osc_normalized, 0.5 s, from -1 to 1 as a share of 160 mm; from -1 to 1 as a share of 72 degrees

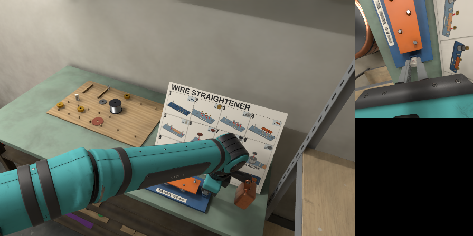R 407 -490 54, 13 10 -99, 92 -37 9, 15. Camera -41 -347 763, 74 -4 -67, 1 -100 7

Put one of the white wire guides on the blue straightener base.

[-0.017, -0.012, -0.031, 0.000, 0.000, 0.000, 0.85]
